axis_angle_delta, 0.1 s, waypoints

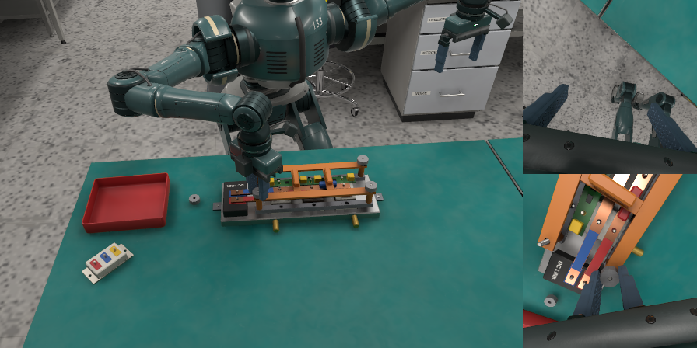R 474 -270 91, 0 0 -100, 93 36 0, 24. L 360 340 198, 0 -1 -100, 8 -100 1, 110. Base. Camera 1143 -520 780, -69 27 -67, 40 92 -4

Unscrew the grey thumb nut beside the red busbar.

right position: 0.0 0.0 0.0; rotation: 0.00 0.00 1.00 17.7; gripper: 1.4
left position: 0.0 0.0 0.0; rotation: 0.65 0.33 -0.69 0.4
base: 0.0 0.0 0.0
